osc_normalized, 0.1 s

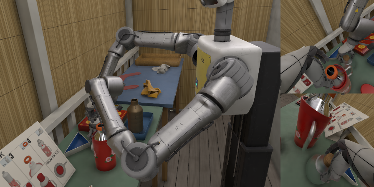R 629 -130 64, 0 0 -100, 65 76 0, 65, tips 12 9 134, 26 90 135, 7 90 135, -11 43 71. L 581 14 252, -6 -13 -99, -92 40 0, 65, tips 12 -9 134, 26 -90 136, 7 -90 136, -11 -46 64. Base. Camera 366 926 773, 3 -92 -39, -100 -1 -4

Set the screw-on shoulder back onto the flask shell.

[0.000, 0.000, 0.000, 0.000, 0.000, 0.000, -0.09, 0.001, 0.011, 0.000, 0.000, -0.010, 0.000, 0.000, -0.010, 0.000, 0.000, 0.000, 0.000, -0.033, 0.061, 0.033, -0.107, 0.037, 0.098, -0.62, -0.003, 0.021, 0.000, 0.000, -0.024, 0.000, -0.003, -0.023, 0.000, 0.000, 0.006, 0.010, 0.000, 0.000, 0.000]
